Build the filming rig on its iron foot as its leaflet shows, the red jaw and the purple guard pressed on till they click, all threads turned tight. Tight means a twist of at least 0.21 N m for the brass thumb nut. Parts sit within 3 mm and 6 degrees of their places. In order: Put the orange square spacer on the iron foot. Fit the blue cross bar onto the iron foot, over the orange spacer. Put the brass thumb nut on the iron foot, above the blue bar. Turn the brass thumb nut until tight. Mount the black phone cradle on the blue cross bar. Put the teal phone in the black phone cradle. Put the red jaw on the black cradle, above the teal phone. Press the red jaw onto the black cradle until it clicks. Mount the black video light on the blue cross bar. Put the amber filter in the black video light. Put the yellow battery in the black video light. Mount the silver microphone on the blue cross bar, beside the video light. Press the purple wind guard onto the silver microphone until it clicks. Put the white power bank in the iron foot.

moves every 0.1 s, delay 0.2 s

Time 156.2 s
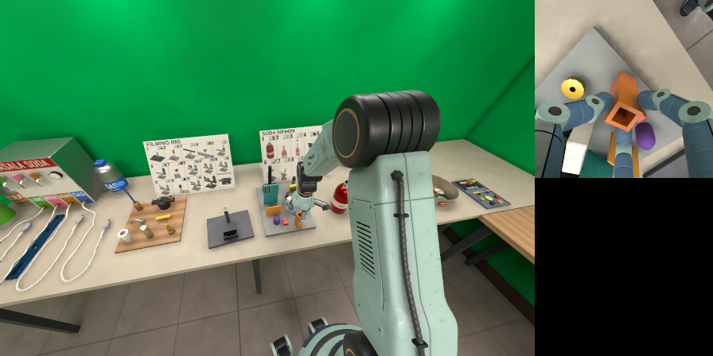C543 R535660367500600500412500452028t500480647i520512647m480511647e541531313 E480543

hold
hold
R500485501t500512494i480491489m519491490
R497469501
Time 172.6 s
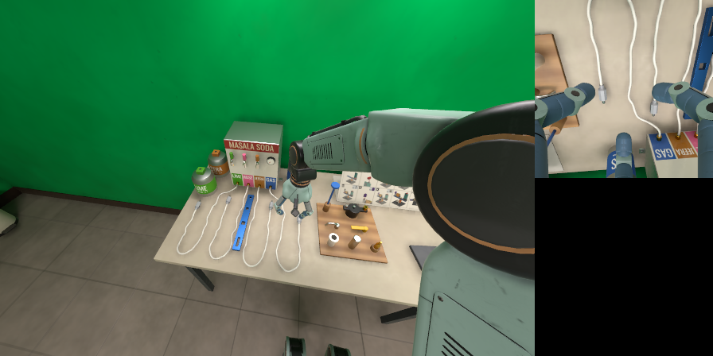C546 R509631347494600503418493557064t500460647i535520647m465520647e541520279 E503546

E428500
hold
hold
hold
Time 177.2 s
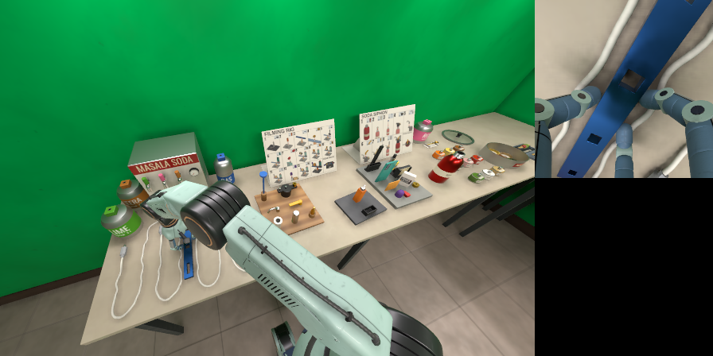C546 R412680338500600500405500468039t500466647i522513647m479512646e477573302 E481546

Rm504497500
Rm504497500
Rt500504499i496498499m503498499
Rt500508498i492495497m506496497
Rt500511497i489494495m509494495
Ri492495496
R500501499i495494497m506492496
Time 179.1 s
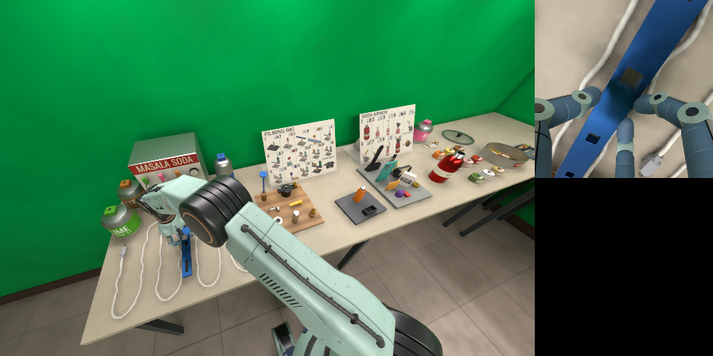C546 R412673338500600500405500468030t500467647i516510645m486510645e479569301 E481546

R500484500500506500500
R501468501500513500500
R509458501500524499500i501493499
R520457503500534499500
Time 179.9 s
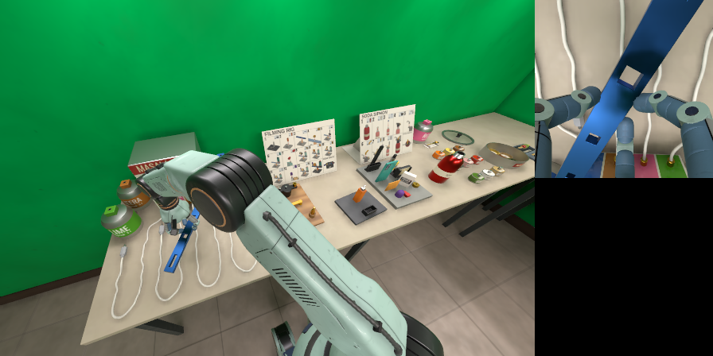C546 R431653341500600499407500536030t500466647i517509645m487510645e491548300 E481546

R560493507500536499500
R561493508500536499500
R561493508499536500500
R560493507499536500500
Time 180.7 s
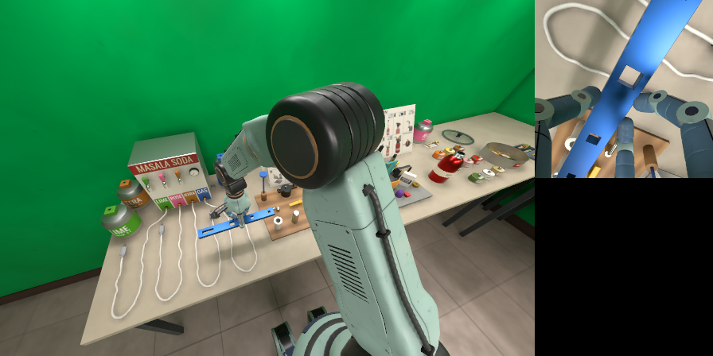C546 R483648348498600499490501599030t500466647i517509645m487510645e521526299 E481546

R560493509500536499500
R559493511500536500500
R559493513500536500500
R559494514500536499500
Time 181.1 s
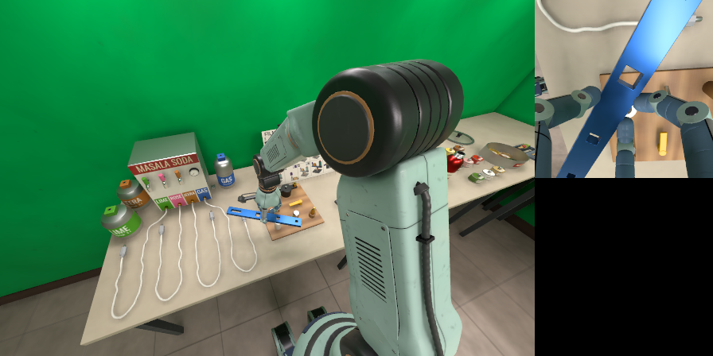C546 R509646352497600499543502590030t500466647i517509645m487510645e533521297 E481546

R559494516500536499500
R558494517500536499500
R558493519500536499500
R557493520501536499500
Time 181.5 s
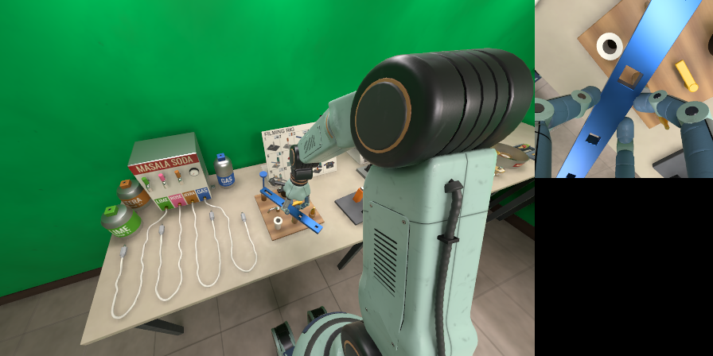C546 R532643359497600501580502560030t500466647i517509645m487510645e542520298 E481546

R557494519501536499500
R557494519501536499500t500512496m499492498
R557494520500535500500
R557494520500535500500
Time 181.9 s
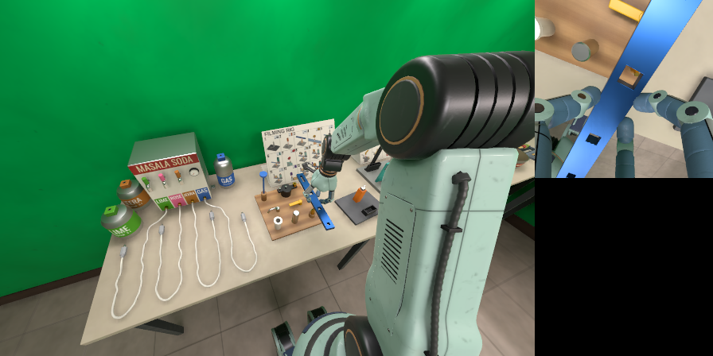C546 R557641367498600503600502509030t500466647i517509645m487509645e551521301 E481546

R558494520501536499500
R558494520501536498500
R557494520501536499500
R556495519501536499500
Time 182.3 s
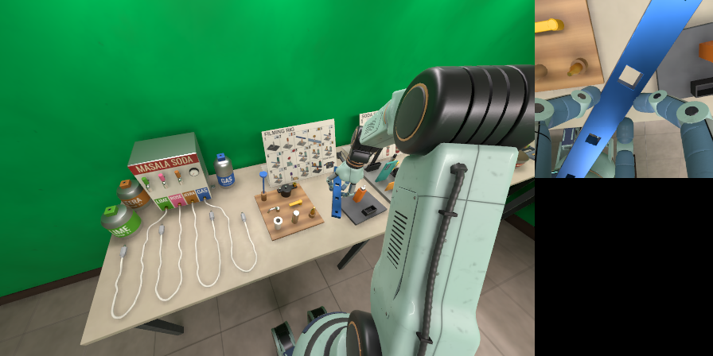C546 R585638377500600504587502451030t500466647i517509645m486509645e561526307 E481546

R553500518500537499500
R544508515500535499500
R525520509501526499500
R508526503501516499500
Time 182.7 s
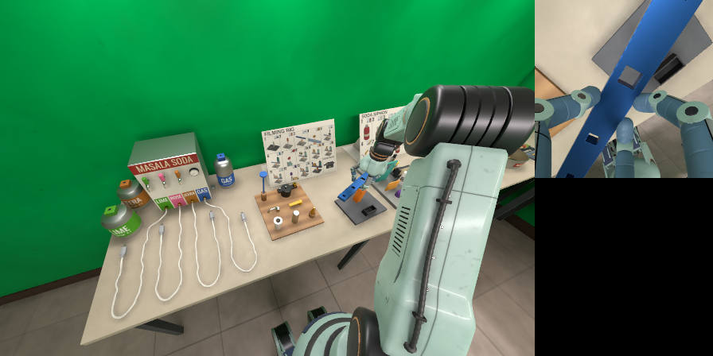C546 R606640384501600503550502413030t500466647i517509645m486509645e571534314 E481546

R499518500500507499500
hold
hold
hold
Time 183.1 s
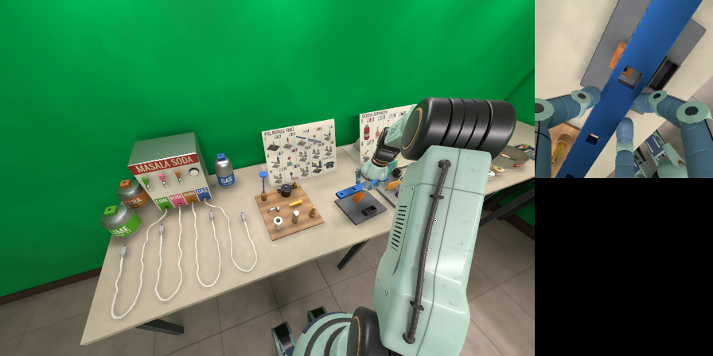C546 R606647385502600503541502409030t500466647i517509645m486509645e573538317 E481546

R499505503502500499500
R499511505503500498500
R499512503
R499510501
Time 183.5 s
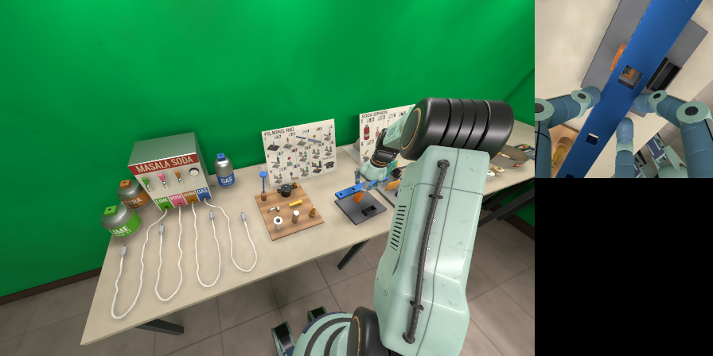C546 R606649386504600505541503409030t500466647i517509645m486509645e573538318 E481546

R499508500
R500506500
R500503500
hold
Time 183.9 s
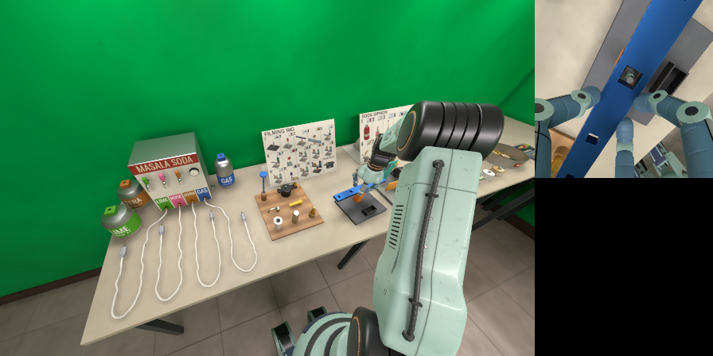C546 R606653386504600506541503409030t500466647i517509645m486509645e573540319 E481546

hold
hold
R500501499
R500503499
R500504500500500499500
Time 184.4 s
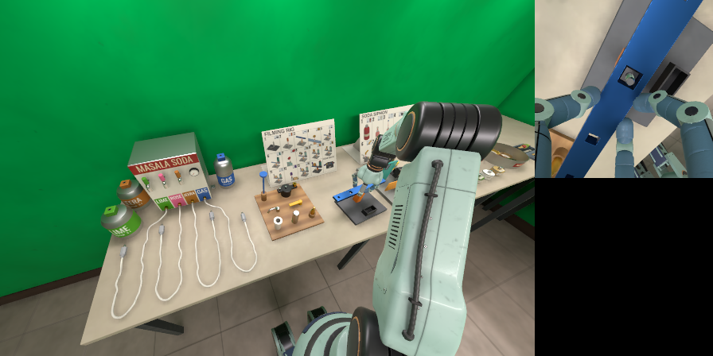C546 R606654386504600506541504409030t500466647i517509645m486509645e573540319 E481546

R500503500
hold
R500500500
hold
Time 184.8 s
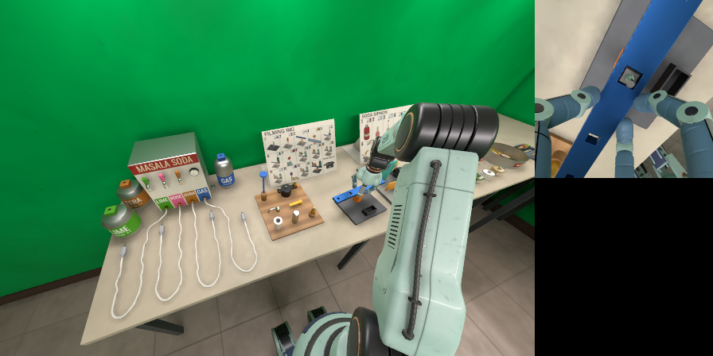C546 R606655386505600506541503409030t500466647i517509645m486509645e573541320 E481546

hold
R500500500t500506498i500497499m500496499
Rt500499500i500499500m500499500
Rt500498500i502501500m498501500
Rt500496500i504502500m496502500
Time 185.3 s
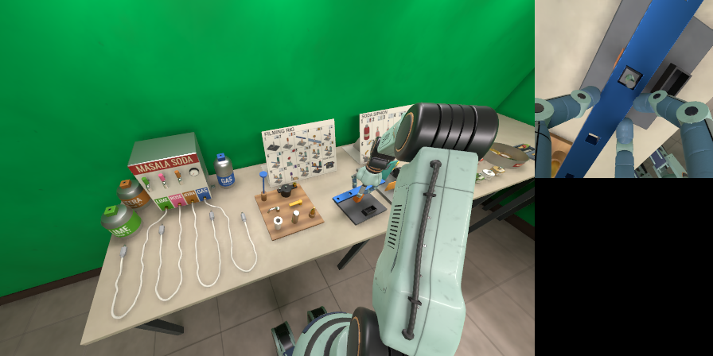C546 R606655386505600506541503409031t500465647i516509645m486509645e573541320 E481546

Rt500492500i515508501m484508501
Ri517509501m483509501
Rt500499500i512507501m487507501
Rt500505500
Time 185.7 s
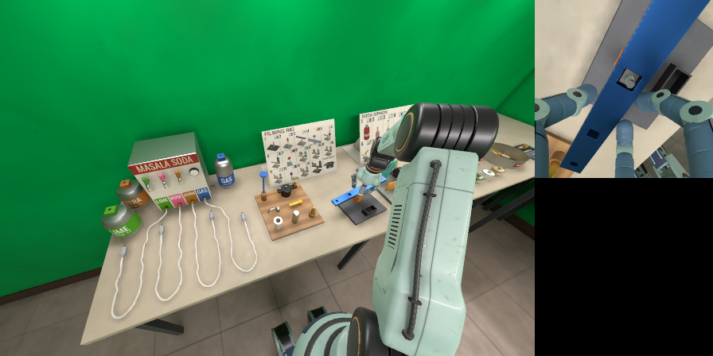C546 R606655386505600506541503409054t500457647i528515646m474516646e573541320 E481546

Rm497501501
hold
hold
hold
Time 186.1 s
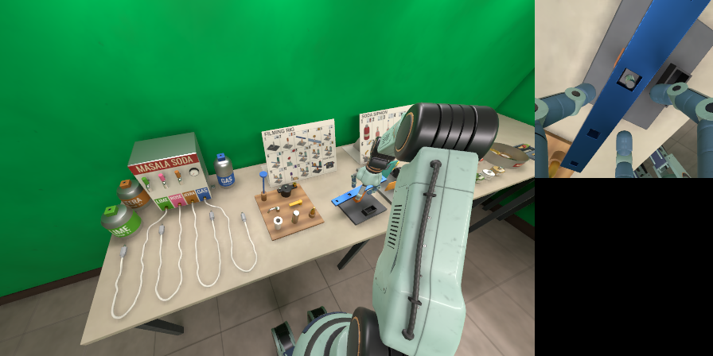C546 R606655386505600506541503409060t500462647i533519646m467519647e573541320 E481546

R496487499500496500500
R490475498500491500500
R477474495500478500500
R465480491500466501500t500506500i496498501m505497500
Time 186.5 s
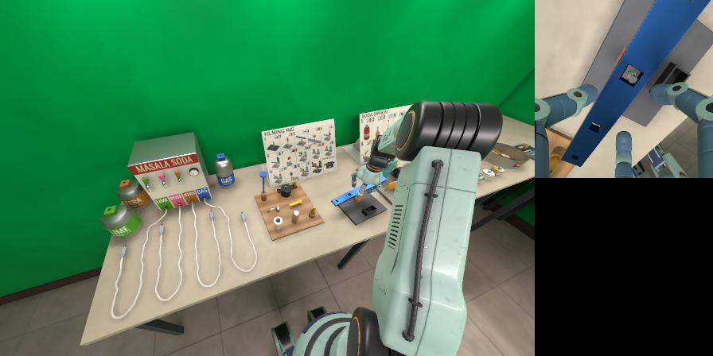C546 R603649386505600507551503414060t500462647i533519646m467519647e572538318 E481546

R459482490500460501500
R458482491500459501500i496498500
R458482491500459501500t500503499i497498499m503498499
R458482490499459500500t500501500i498499500m501500500
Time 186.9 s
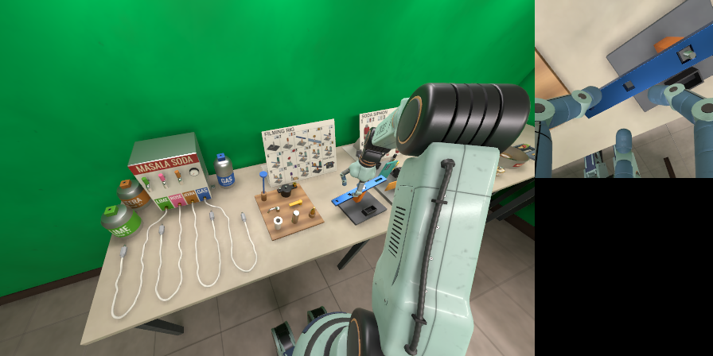C546 R588642382501600508587504450050t500468647i530517647m471516647e563529310 E481546

R458483490499459500500
R459483491500460501500t500499500
R465485492500465501500
R472488493499472501500
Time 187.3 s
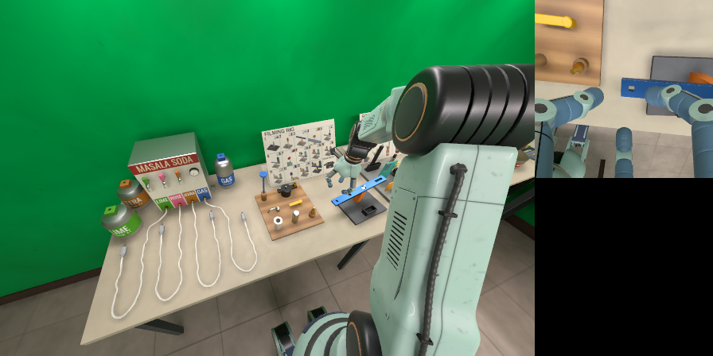C546 R567633377496600507599503516048t500468647i528516647m472516647e556523303 E481546

R483493497499484501500
hold
R500500500500499501500
hold
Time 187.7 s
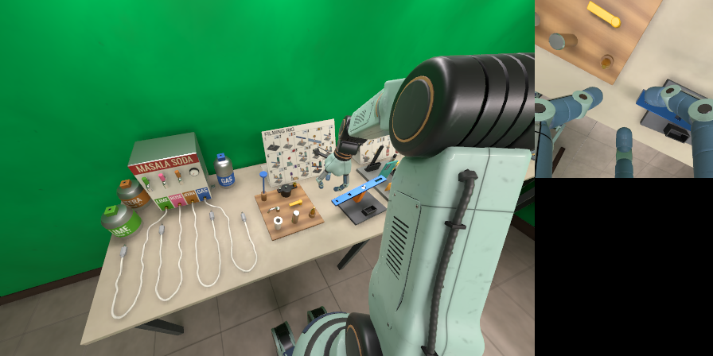C546 R561631375495600505593503535048t500468646i528516647m472516647e553521300 E481546

hold
hold
B500499500
B500496500
B500493500
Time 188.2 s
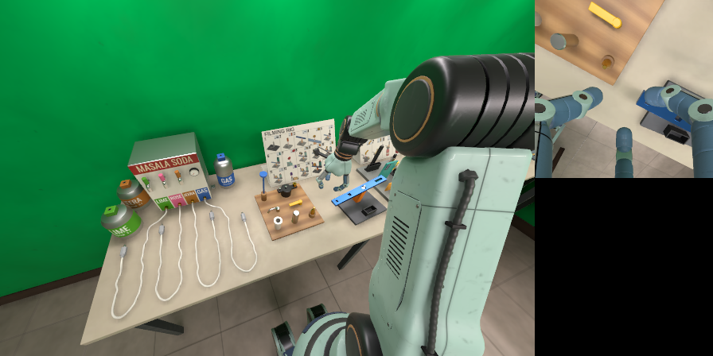C546 R561631375494600505593504536048t500468646i528516647m472516647e553521300 E481546

B500491500
B500489500
B500486500
B500484500
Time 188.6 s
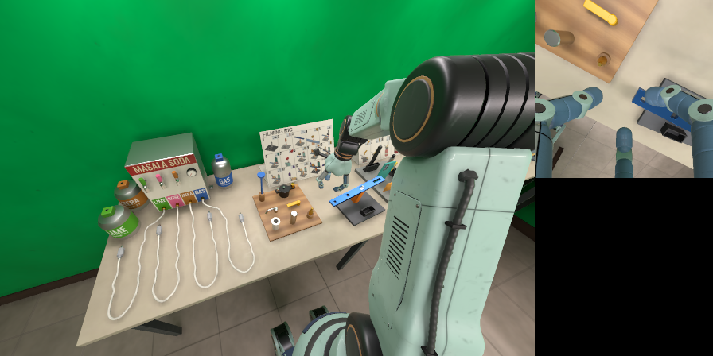C546 R561631375494600505593504536048t500468646i528516647m472516647e553521300 E481546

B500481500
B500479500
B500477500
B500475500
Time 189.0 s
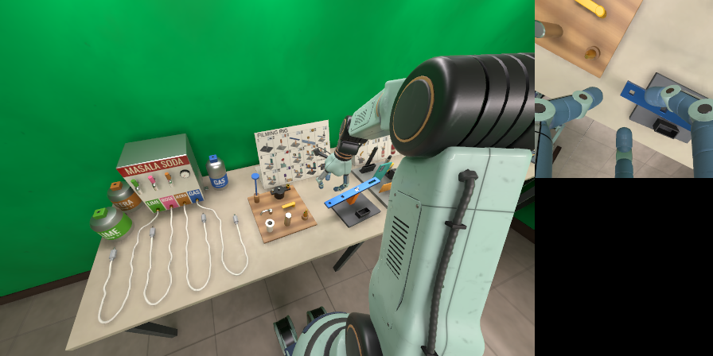C546 R561631375494600505593504536048t500468646i528516647m472516647e552521300 E481546

B499473500
B499471500
B500469500
B500468500
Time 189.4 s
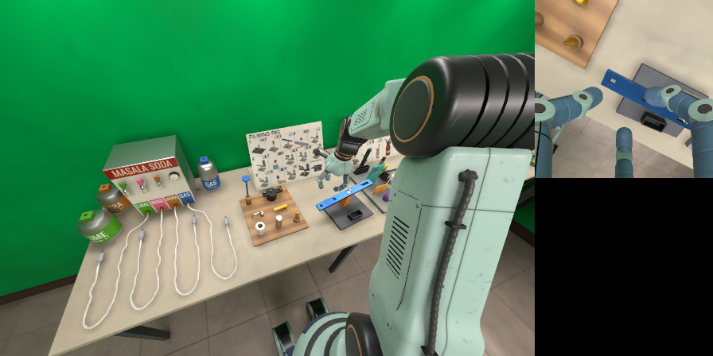C546 R561631375494600505593504536048t500468646i528516647m472516647e553521301 E481546

B500466500
B500465500
B500464500
B500463500
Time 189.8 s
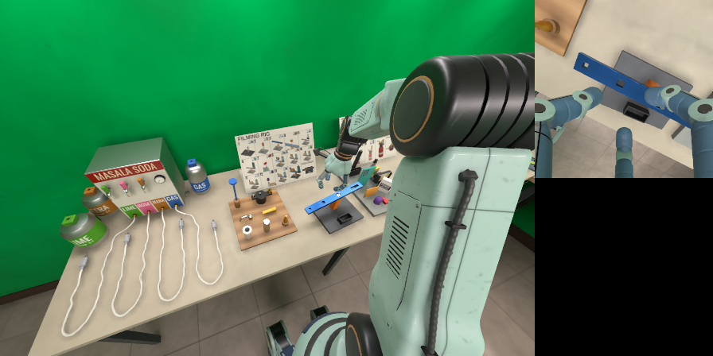C546 R561631375494600505593504536048t500468646i528516647m472516647e553521301 E481546

B500462500
B499461500
B499460500
B500460500
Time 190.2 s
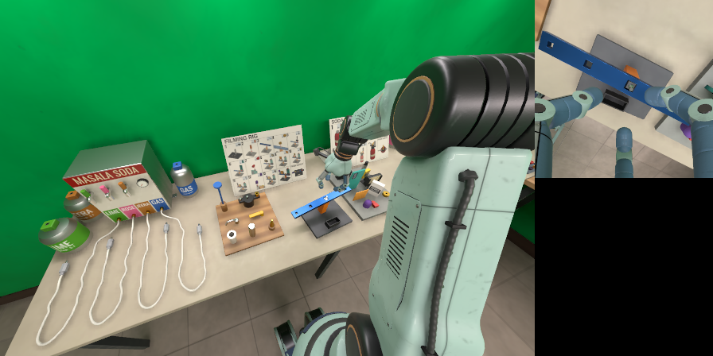C546 R561631375494600505593504536048t500468646i528516647m472516647e553521300 E481546

B500460500
B500460500
B500460500
B500460500
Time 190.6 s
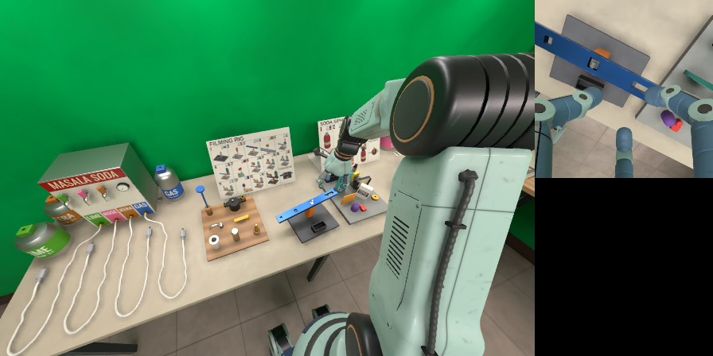C546 R561631375494600505593504536048t500468646i528516647m472516647e551521300 E481546

B499461500
B499462500
B500462500
B500462500
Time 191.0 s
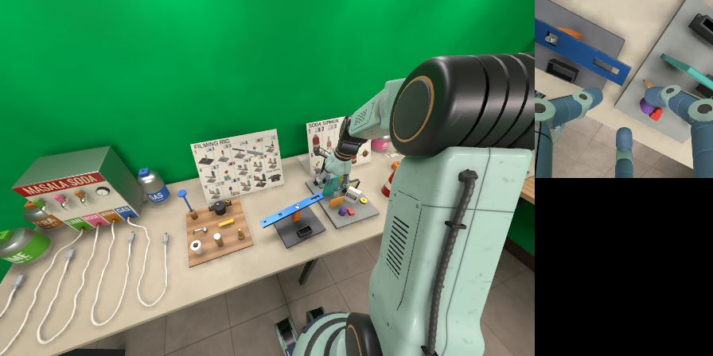C546 R561631375494600505593504536048t500468646i528516647m472516647e551521300 E481546

B500464500
B500465500
B500467500
B500468500
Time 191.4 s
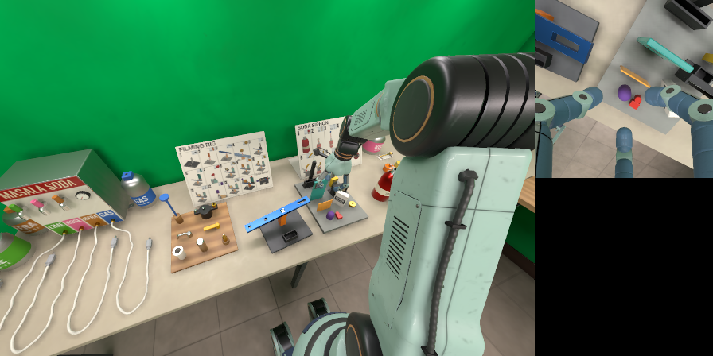C546 R561631375494600505593504536048t500468646i528516647m472516647e553521300 E481546

B500470500
B499472500
B499474500
B500475500
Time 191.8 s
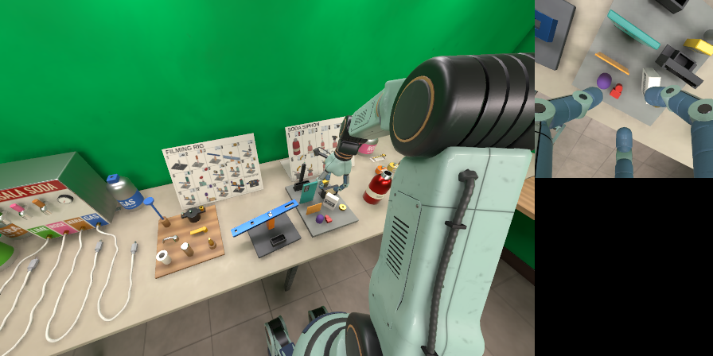C546 R561631375494600505593504536048t500468646i528516647m472516647e551521300 E481546

B500477500
B500480500
B500483500
B500485500
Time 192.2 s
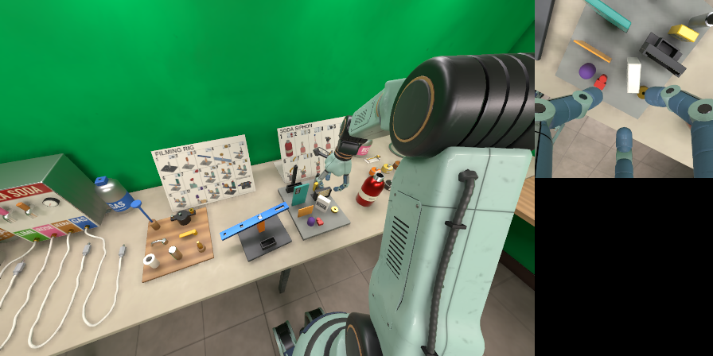C546 R561631375494600505593504536048t500468646i528516647m472516647e553521300 E481546

B500487500
B500489500
B500492500
B500494500
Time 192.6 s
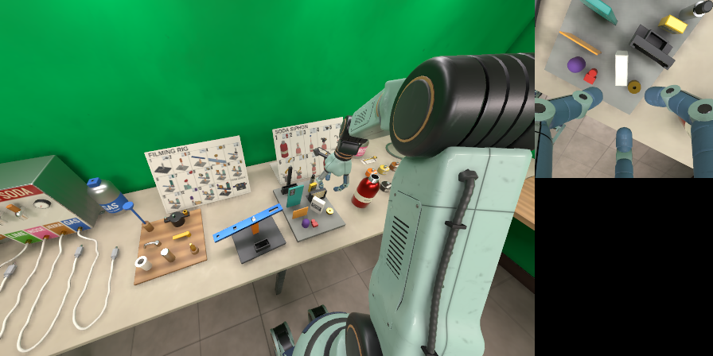C546 R561631375494600505593504536048t500468646i528516647m472516647e553521300 E481546

hold
hold
hold
R500485500500489500500
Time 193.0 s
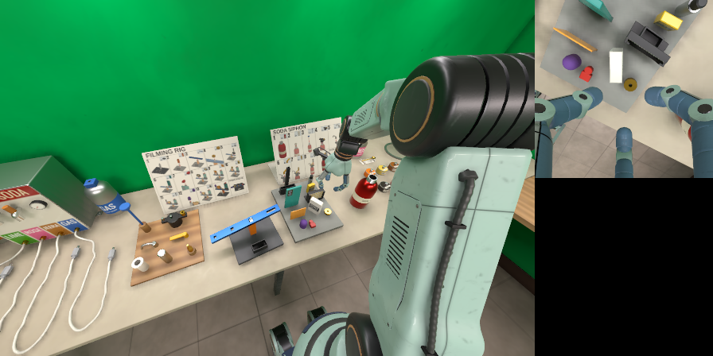C546 R561631375494600505593504536048t500468646i528516647m472516647e553521300 E481546

R500469500500477500500
R500458500499469499500
R500454501499465499500
R501455503499463499500
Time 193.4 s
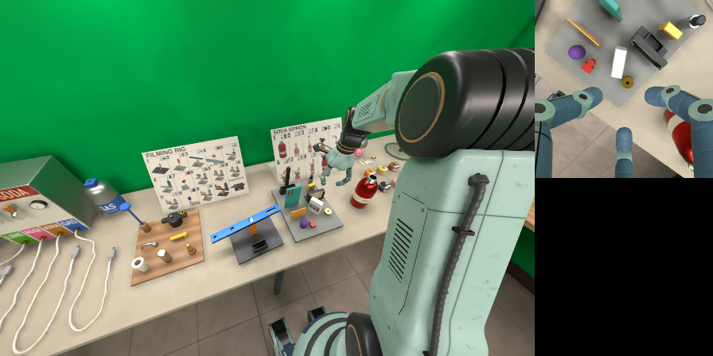C546 R561617375494600503575503566048t500468646i528516647m472516647e552519297 E481546

R504464505499463499500
R509486512500463499500
R513510517500463500500
R514529514500462500500
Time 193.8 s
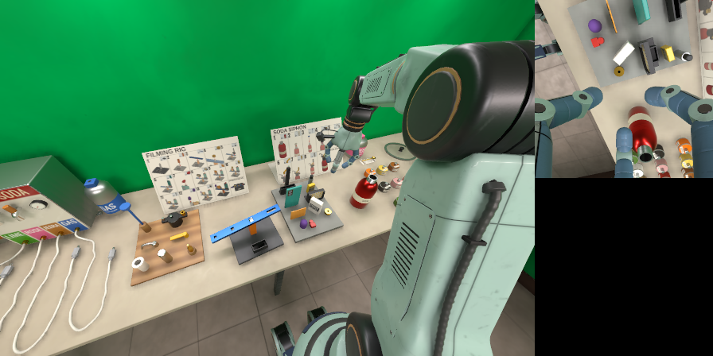C545 R563605378495600500535502594048t500468646i528516647m472516647e553518296 E481546

R512539506500462499500
R508544495501463499500
R506546488501463499500
R505547485501462499500
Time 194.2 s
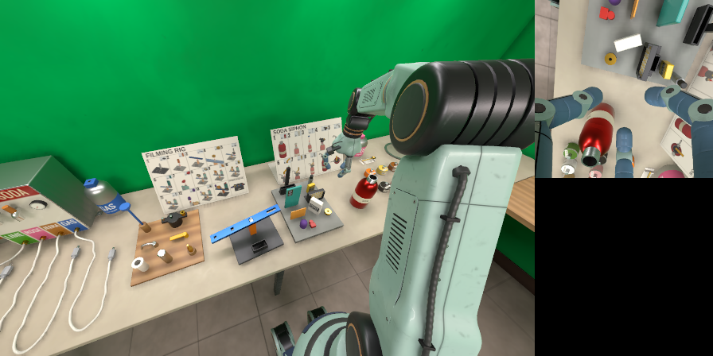C546 R568623380497600497473502596048t500468646i528516647m472516647e555524304 E481546

R504547485501462500500
R504547485501463500500
R504546486502463500500
R503548489502462500500
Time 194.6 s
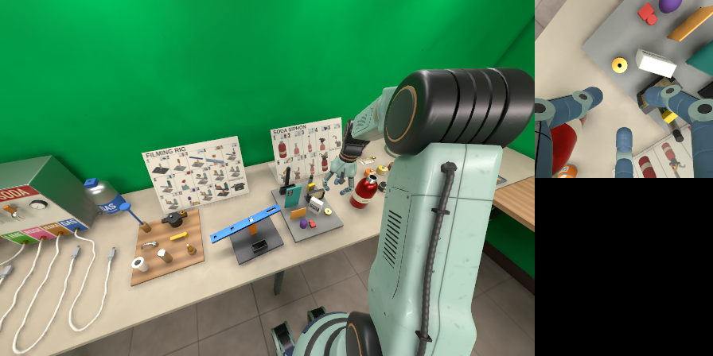C546 R570641374499600498431501572048t500468646i528516647m472516647e556526308 E481546

R501547493501464500500
R500540497501469500500
R500531499501476500500
R500517500501486500500
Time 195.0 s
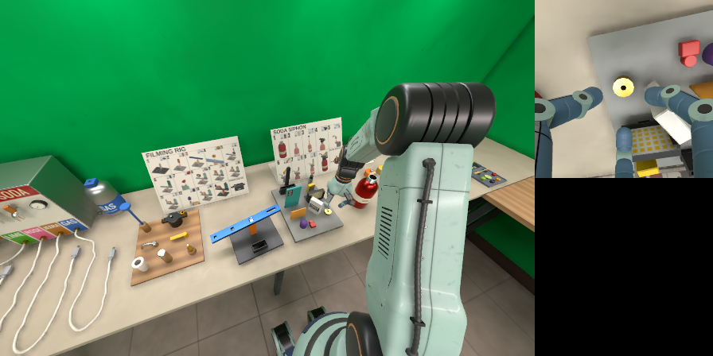C546 R571662371500600499403500523048t500468646i528516647m472516647e558533316 E481546

R500506500
hold
hold
R500508503500509500500
